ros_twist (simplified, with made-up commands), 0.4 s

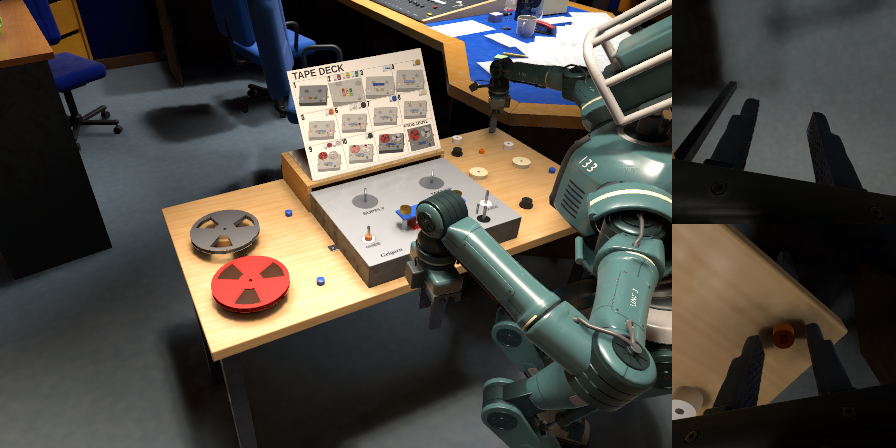R 341 -728 24, -1 0 -100, 13 -99 0, 36. L 350 399 179, 0 0 -100, -55 83 0, 41. Base. Camera 274 1056 838, 28 -76 -59, -94 -34 -2

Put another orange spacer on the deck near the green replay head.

right_twist: {linear: {x: 0.000, y: 0.000, z: -0.017}, angular: {x: 0.00, y: 0.00, z: 0.00}}
right_gripper: {position: 0.036}
left_twist: {linear: {x: 0.000, y: 0.000, z: 0.000}, angular: {x: 0.00, y: 0.00, z: 0.00}}
left_gripper: {position: 0.041}
cmd_vel: {linear: {x: 0.000, y: 0.000}, angular: {z: 0.000}}
